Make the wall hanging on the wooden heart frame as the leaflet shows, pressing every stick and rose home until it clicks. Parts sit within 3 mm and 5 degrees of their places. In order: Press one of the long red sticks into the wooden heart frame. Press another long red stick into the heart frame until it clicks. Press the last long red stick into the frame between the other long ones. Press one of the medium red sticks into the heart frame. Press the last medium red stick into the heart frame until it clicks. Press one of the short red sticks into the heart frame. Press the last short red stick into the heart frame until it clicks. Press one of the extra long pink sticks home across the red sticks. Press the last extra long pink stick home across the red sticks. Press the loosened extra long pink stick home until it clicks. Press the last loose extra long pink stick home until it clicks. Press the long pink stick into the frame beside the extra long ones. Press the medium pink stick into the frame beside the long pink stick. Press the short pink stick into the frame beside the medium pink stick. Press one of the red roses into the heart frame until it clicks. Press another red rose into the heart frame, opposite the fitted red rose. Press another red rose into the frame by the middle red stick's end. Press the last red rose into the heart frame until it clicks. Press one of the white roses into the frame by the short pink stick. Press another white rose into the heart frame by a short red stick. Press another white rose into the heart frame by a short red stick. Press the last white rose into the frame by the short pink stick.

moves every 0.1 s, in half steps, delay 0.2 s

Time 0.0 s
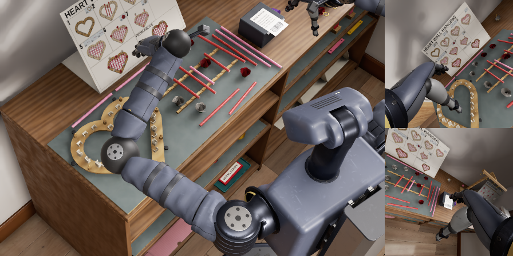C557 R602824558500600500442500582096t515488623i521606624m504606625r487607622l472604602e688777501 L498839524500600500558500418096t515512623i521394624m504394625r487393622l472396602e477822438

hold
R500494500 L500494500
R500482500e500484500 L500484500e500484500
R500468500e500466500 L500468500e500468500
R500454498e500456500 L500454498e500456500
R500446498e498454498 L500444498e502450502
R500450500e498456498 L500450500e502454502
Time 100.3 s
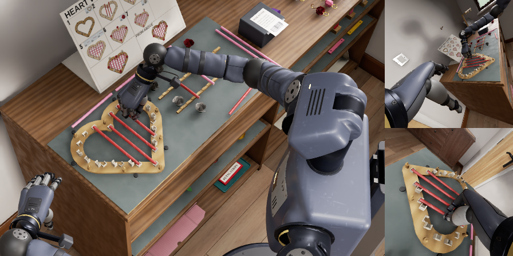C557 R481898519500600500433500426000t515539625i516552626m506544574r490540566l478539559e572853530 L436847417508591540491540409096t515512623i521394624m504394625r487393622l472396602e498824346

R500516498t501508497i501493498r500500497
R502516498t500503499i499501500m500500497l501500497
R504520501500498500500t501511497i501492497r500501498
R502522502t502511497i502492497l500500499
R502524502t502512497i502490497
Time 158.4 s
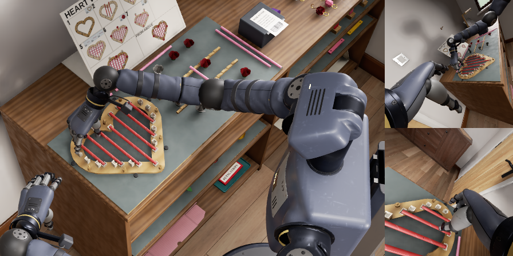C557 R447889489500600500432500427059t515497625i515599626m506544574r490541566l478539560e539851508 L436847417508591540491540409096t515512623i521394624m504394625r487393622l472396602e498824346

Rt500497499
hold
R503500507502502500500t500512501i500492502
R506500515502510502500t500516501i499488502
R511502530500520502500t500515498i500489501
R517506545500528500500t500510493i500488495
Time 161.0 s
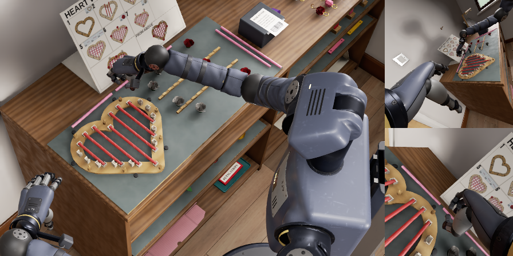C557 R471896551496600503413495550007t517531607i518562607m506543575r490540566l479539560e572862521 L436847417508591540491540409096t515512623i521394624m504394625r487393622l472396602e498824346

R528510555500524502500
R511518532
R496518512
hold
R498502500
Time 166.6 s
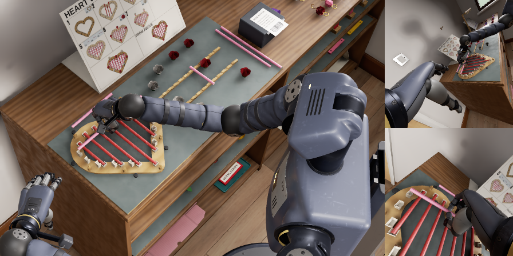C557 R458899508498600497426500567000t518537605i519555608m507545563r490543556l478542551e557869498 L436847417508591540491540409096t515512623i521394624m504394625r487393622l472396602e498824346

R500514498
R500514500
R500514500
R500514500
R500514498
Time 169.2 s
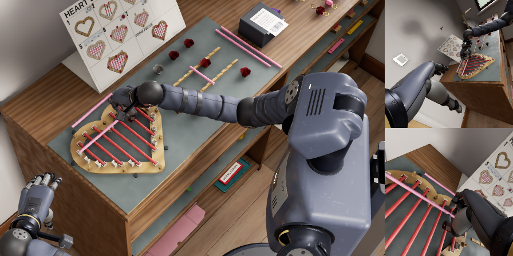C557 R476896523501600501425500567007t518531606i518564608m507543574r490542564l479539559e574870510 L436847417508591540491540409096t515512623i521394624m504394625r487393622l472396602e498824346

R578500569507500493500r500499501
R578500567507500493500
R580500567507500493500
R580500569507500493500r500500501
R580500569505500493500
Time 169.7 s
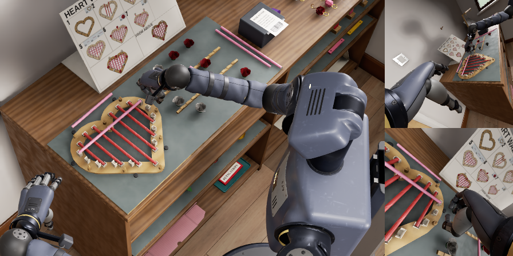C557 R497896541507599508425500567007t518531606i518564608m507543574r490540565l478539560e594866520 L436847417508591540491540409096t515512623i521394624m504394625r487393622l472396602e498824346

R580500569505500493500
R580500569507500493500
R578500569507500495500
R578500567507500495500
R580500567507500493500
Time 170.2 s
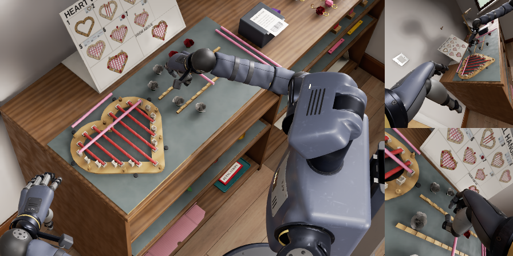C557 R519896560512598514425500566007t518531606i518564608m507543574r490540566l479539560e613858525 L436847417508591540491540409096t515512623i521394624m504394625r487393622l472396602e498824346

R580500569507500493500
R580502569507500493500
R578502569507500493500
R580500569509500493500
R580500567509500493500e541474496
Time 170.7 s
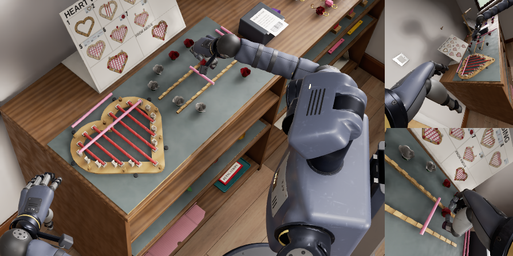C557 R541896579518596520425500566007t518531606i518564608m507543574r490540566l479539560e627852524 L436847417508591540491540409096t515512623i521394624m504394625r487393622l472396602e498824346

R580502567507500493500
R580500567507500495500
R581500563507502495500
R578504555505502495500
R550508540503500496500
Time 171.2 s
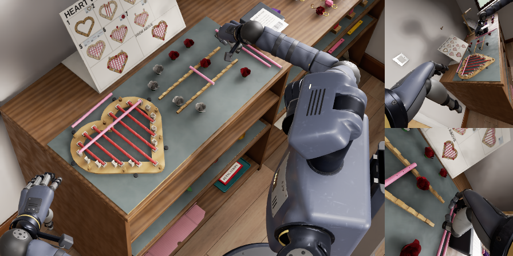C557 R560896596522594525425500566007t518531606i518564608m507543574r490540566l479539560e635846524 L436847417508591540491540409096t515512623i521394624m504394625r487393622l472396602e498824346

R520514525
R502510512
R499506504
hold
hold
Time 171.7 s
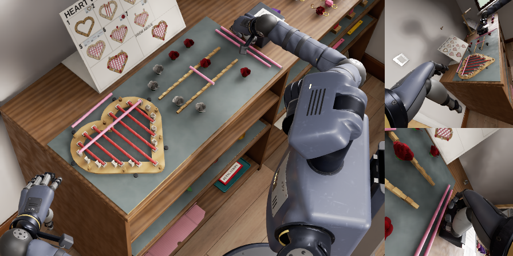C557 R572899605525593527425501566007t518531606i518564608m507543574r490540566l479539560e637844524 L436847417508591540491540409096t515512623i521394624m504394625r487393622l472396602e498824346

R503512496
R503526494
R503530496
R500524498
R500516498
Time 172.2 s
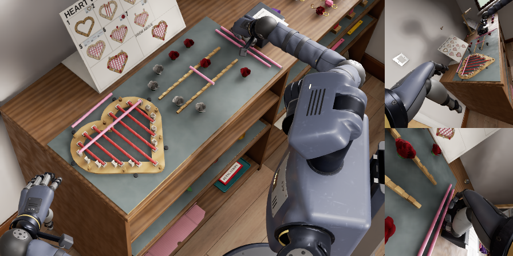C557 R572902605525593527425501566007t518531606i518564608m507543574r490540566l479539560e637846523 L436847417508591540491540409096t515512623i521394624m504394625r487393622l472396602e498824346

R500512498
R498508498
R496506497
R495504493
R493502491
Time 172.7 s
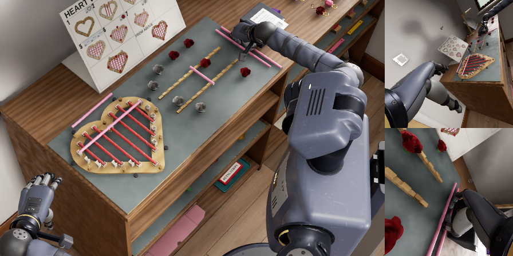C557 R572906604525593527425500566007t518531606i518564608m507543574r490540566l479539560e636847522 L436847417508591540491540409096t515512623i521394624m504394625r487393622l472396602e498824346

R490500488
R490500488
R490500488i500499500
R490500488
R490500488
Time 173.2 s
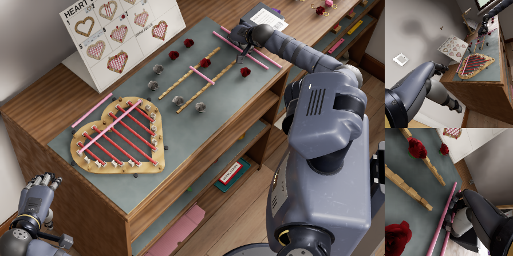C557 R570906602525593527425500566007t518531606i518564608m507543574r490540566l479539560e636848521 L436847417508591540491540409096t515512623i521394624m504394625r487393622l472396602e498824346

R491500491i499500500
R493500491
R493500493
R497492495
R502484498500502500500
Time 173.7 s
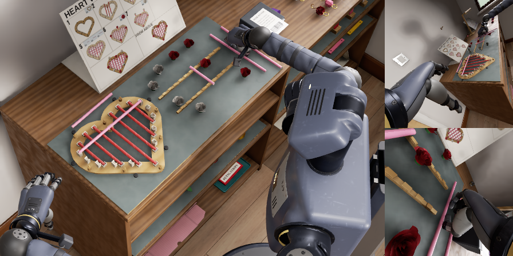C557 R567906599525593527425500566007t518531606i518563608m507543574r490540566l479539560e635850520 L436847417508591540491540409096t515512623i521394624m504394625r487393622l472396602e498824346

R505480495502506502500
R506480487501512504500
R508484485499522506500e504514485
R508486487499530508500
R508490489499536508500
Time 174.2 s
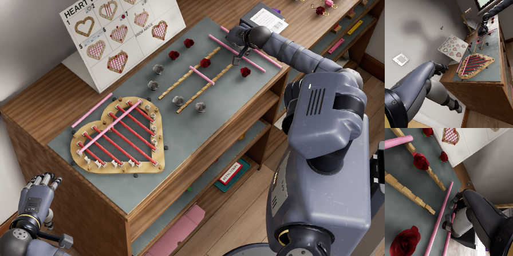C557 R568902597524593526430499571007t518531606i518563608m507543574r490540566l479539560e636851518 L436847417508591540491540409096t515512623i521394624m504394625r487393622l472396602e498824346

R508492489498536510500
R510492489500536510500
R512494488501536508500
R514496488499536508500
R514496490498536510500
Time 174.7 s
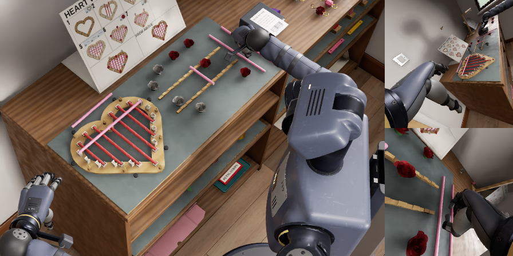C557 R570900594523596518457494590007t518531606i518563608m507543574r490540566l479539560e633859512 L436847417508591540491540409096t515512623i521394624m504394625r487393622l472396602e498824346

R513496492498536510500
R516498490499536508500
R516498490501536508500
R516500490501536508500e482516487
R514500490499536508500
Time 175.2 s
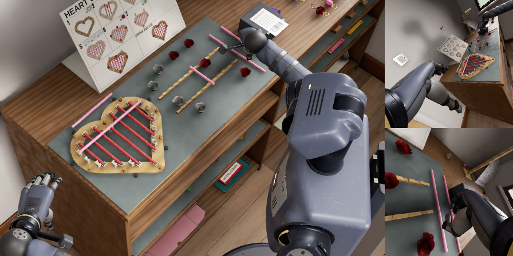C557 R574899591519598510489492599007t518531606i518563608m507543574r490540566l479539560e627866508 L436847417508591540491540409096t515512623i521394624m504394625r487393622l472396602e498824346

R516500490499536508500
R517500493498536510500
R517500493500536510500
R517502495499536508500
R519502497499536508500
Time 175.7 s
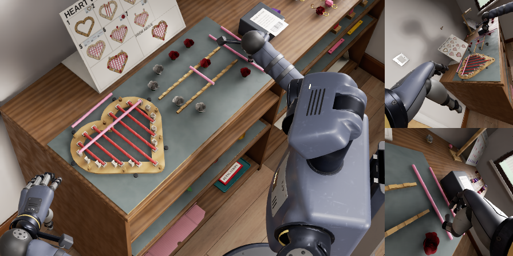C557 R578899588512599504523493597007t518531606i518563608m507543574r490540566l479539560e621870504 L436847417508591540491540409096t515512623i521394624m504394625r487393622l472396602e498824346

R518500501498536510500
R518502503498534510500
R517504507501534508500e479504507
R517504509501534508500
R518504515499524506500
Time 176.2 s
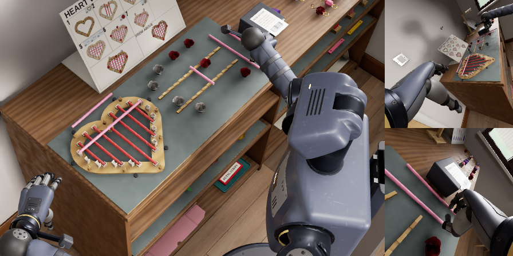C557 R583900588504600500554498584007t518531606i518563608m507543574r490540566l479539560e614873504 L436847417508591540491540409096t515512623i521394624m504394625r487393622l472396602e498824346

R517504519499514504500
R512502514
hold
hold
hold
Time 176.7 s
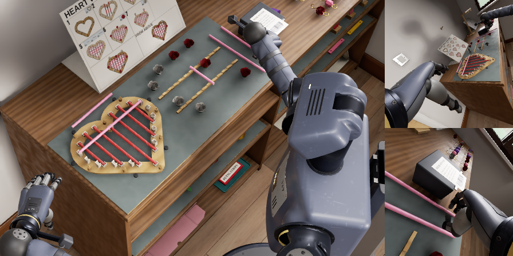C557 R586901591500600500567500574007t518531606i518563608m507543574r490540566l479539560e612872506 L436847417508591540491540409096t515512623i521394624m504394625r487393622l472396602e498824346

R503508505
R509518507
R509522507
R507522505
R504520503
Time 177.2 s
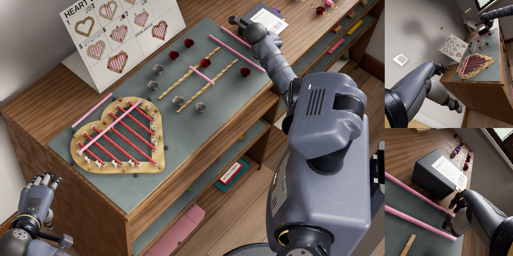C557 R588904592500600500567500574007t518531606i518563608m507543574r490540566l479539560e612873506 L436847417508591540491540409096t515512623i521394624m504394625r487393622l472396602e498824346

R502518502
R500512502
R500504500
hold
Rt500499501
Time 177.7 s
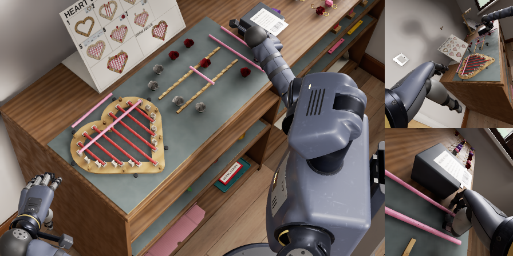C557 R588907593500600500567500575007t518531606i518563608m507543574r490540566l479539560e612873505 L436847417508591540491540409096t515512623i521394624m504394625r487393622l472396602e498824346

Rt500504501i501496500
Ri501495500
Rt500504500i501495500
Rt500503500i500499500
hold
hold
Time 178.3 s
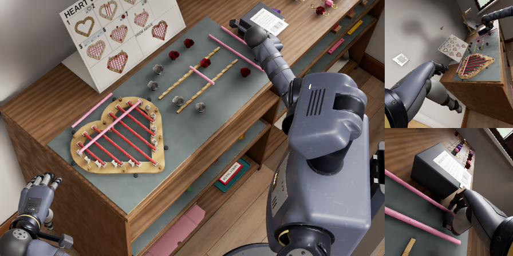C557 R588907593500600500567500574001t518535607i518559608m507543574r490540566l479539560e612873505 L436847417508591540491540409096t515512623i521394624m504394625r487393622l472396602e498824346

Rt500502500
hold
Rt500502500
Rt500501498i500496498r500500499
R500500500m500500499r500500498l500500499
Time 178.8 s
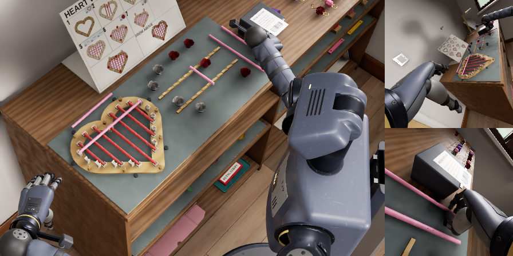C557 R588907593500600500567500575000t518538607i518560608m507543574r490540566l479539560e612873505 L436847417508591540491540409096t515512623i521394624m504394625r487393622l472396602e498824346

R498488498i501495498m500500498l500501498
R495470493r500500498
R484450487500498500500t501502499m500500498
R471442477502492500500t501504499i501497499r500500498l501500499
R451452462504482499500t501505498i501496498m500501498e507502493
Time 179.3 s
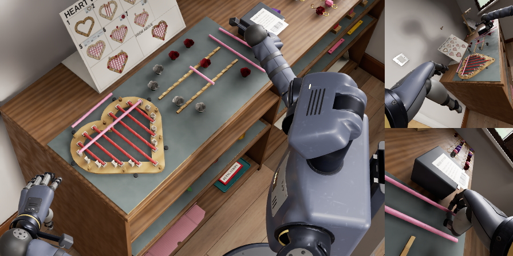C557 R587902592500600500566500575000t518537605i519557607m507543572r490541564l478540558e612873506 L436847417508591540491540409096t515512623i521394624m504394625r487393622l472396602e498824346

R433470447506470499500i500495498l500500499e511506481
R422486441506466501500t500505497i500494497l500500499e508510473
R419496439508464501500t501506498m500500499r500501499e506512473
R417500438508464501500t500507497i501493496e504510474
R417500438508464501500t501507497m500500499l500500499
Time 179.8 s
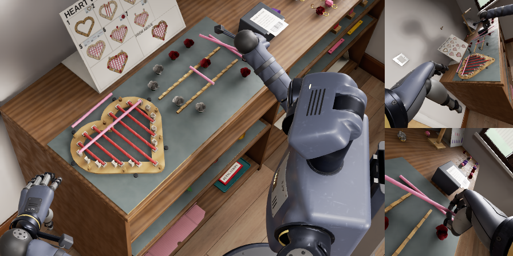C557 R569894578499600506545495589000t518538605i518557607m507544570r490541562l479540556e614875501 L436847417508591540491540409096t515512623i521394624m504394625r487393622l472396602e498824346

R416500440508464501500t501508497i502492496r500500499
R419502439506464501500
R419500439508464501500t501509496i502490495m500500499
R419500439508464501500e497502495
R419500439508464501500t501510494i501488493m500500499r499500499l500501499e494502501
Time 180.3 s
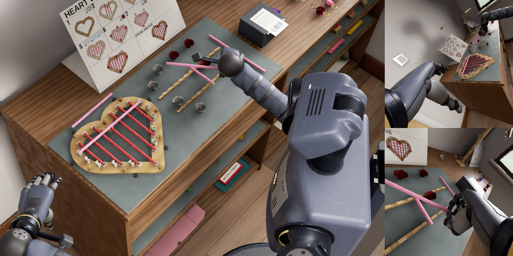C557 R547894562496599513514488598000t518539606i519557608m507544569r490541561l478540555e613877496 L436847417508591540491540409096t515512623i521394624m504394625r487393622l472396602e498824346

R418500440506464503500e488502502
R418500440506464503500t501512493i500487492m500500499e484504501
R418500440508464501500t503514492r500501499l501500499e479502503
R417500438508464501500e475504504
R419500439508464501500e472502508
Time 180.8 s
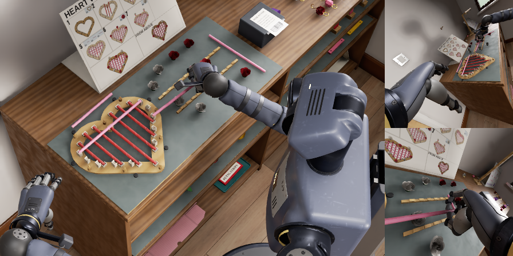C557 R524894546490598518481481596000t515539606i522555607m507544568r490541560l478541554e609877496 L436847417508591540491540409096t515512623i521394624m504394625r487393622l472396602e498824346

R419500439508464501500
R418500440508464501500
R418500440508464501500
R420500441506464501500
R422500441506464501500t506514492i500487492m500500499r500500499
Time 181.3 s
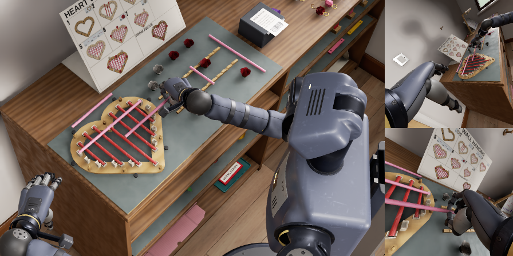C557 R502894530484596521451473583000t515539606i521556608m507544567r490542559l479541554e600878498 L436847417508591540491540409096t515512623i521394624m504394625r487393622l472396602e498824346

R422500443506466503500
R428496446506472503500e453498505
R437496452504480501500e453498501
R462504472502490500500
R487514490
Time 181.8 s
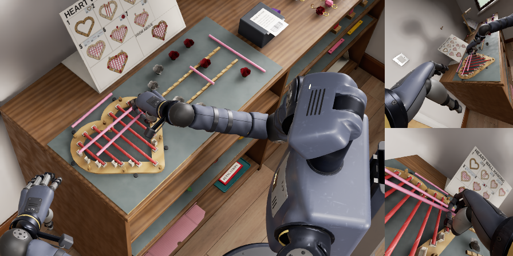C557 R482894516478595521431469565000t518539606i519556608m507544566r490542559l479541554e587878499 L436847417508591540491540409096t515512623i521394624m504394625r487393622l472396602e498824346

R500512500
hold
hold
hold
R496506501495498505500t504516491i502486491
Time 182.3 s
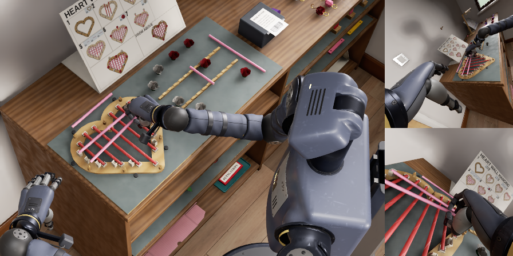C557 R480896514477595521430469564000t518539606i519556608m507544566r490542559l479541554e586878498 L436847417508591540491540409096t515512623i521394624m504394625r487393622l472396602e498824346

R493510505491498509500
R491512507488498510500t504517490i502485490m500500499l500500499
R491510507488498510500
R489512506488500510500t504518489i503484489r500501499
R489512504490500511500
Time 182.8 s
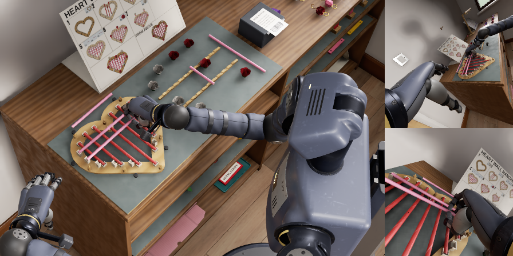C557 R478898515470595513431469565000t518539606i520556608m507544566r490542559l478541553e588878498 L436847417508591540491540409096t515512623i521394624m504394625r487393622l472396602e498824346

R494512501t504519488i503483488m500501499
R498512500
R500514500t504520486i504482487r500500499l500501499
R500514500
R502516500
